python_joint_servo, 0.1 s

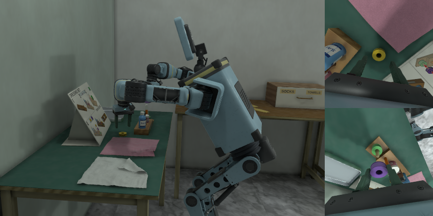R joints 129 42 -83 108 100 -82 -8, 506 -126 934, 7 30 -95, -97 25 1, 44. L joints 134 45 -104 107 94 -74 16, 527 196 842, 9 -10 -99, 70 71 -1, 64. Torso joints 316. Base. Camera -195 1658 1316, 31 -93 -22, -95 -32 3
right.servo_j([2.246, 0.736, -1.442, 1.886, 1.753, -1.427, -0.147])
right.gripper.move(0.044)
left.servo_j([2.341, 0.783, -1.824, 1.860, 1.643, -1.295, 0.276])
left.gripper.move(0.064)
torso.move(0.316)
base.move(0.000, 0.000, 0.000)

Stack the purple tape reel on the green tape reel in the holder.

right.servo_j([2.177, 0.750, -1.467, 1.920, 1.676, -1.369, -0.136])
right.gripper.move(0.036)
